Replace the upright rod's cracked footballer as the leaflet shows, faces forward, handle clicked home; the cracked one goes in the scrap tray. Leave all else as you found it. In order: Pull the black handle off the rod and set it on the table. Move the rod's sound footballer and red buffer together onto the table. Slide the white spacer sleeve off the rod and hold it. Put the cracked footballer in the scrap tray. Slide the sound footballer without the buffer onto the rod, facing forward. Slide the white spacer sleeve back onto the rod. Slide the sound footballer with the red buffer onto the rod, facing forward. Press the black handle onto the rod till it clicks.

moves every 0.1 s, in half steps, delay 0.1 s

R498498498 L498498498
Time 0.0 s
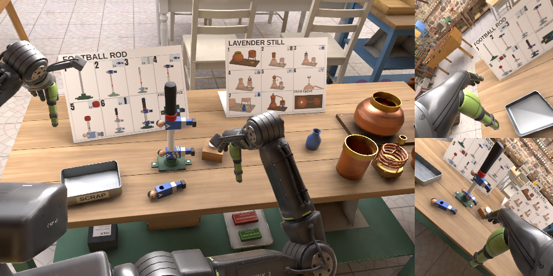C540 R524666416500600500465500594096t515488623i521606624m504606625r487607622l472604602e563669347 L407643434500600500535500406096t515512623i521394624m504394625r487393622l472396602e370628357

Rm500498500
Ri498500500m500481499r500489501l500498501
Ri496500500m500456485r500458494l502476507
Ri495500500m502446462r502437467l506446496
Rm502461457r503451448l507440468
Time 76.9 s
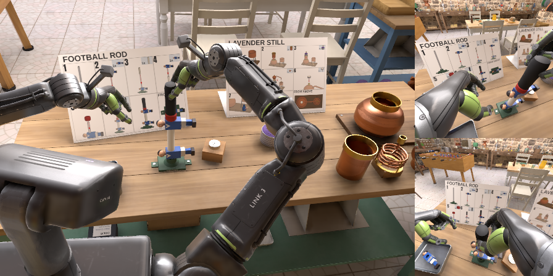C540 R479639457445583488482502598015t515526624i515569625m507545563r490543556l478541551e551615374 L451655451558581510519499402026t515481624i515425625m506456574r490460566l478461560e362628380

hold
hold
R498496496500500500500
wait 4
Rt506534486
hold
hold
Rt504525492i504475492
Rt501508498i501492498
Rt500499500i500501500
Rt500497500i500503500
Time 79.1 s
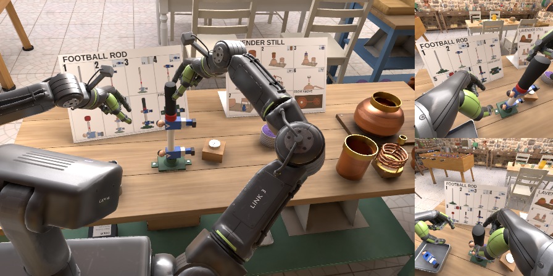C540 R485635458445583489482502598034t515513624i515581625m506543573r490539564l479539557e552615373 L451655451558580510519499402026t515481624i515425625m506456574r490460566l478461560e362628380

R584456503m500500501r500500502l500500502
R572462500r500500502
R551472498r500501501
R525484497
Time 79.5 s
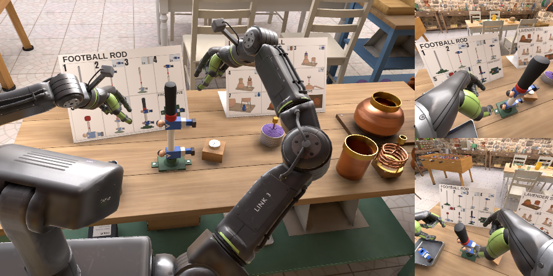C540 R501628458445583489482502598035t515512624i515581625m506543574r490540566l479539559e554616372 L451655451558581510519499402026t515481624i515425625m506456574r490460566l478461560e362628380

hold
R498496498
hold
hold
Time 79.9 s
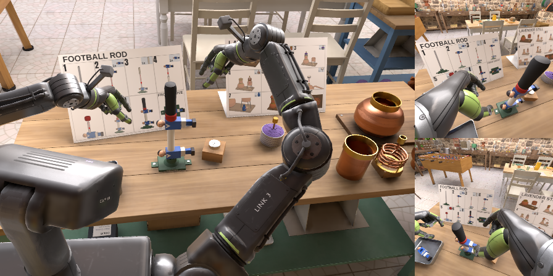C540 R502627458445583488482502598035t515512624i515581625m506543574r490540566l479539559e554616372 L451655451558581510519499402026t515481624i515425625m506456574r490460566l478461560e362628380

hold
hold
hold
hold
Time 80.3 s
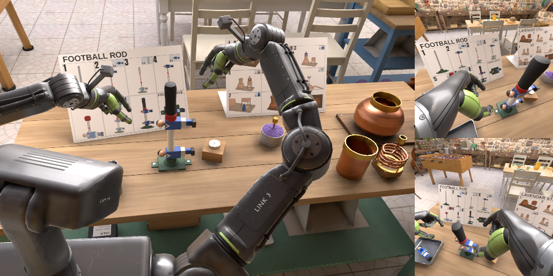C540 R502627458445583488482502598035t515512624i515581625m506543574r490540566l479539559e554616372 L451655451558581510519499402026t515481624i515425625m506456574r490460566l478461560e362628380

hold
hold
hold
hold
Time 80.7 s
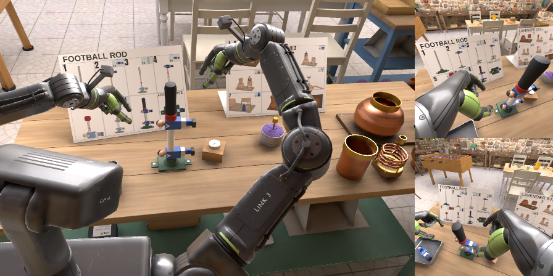C540 R502627458445583488482502598035t515512624i515581625m506543574r490540566l479539559e554616372 L451655451558581510519499402026t515481624i515425625m506456574r490460566l478461560e362628380

done
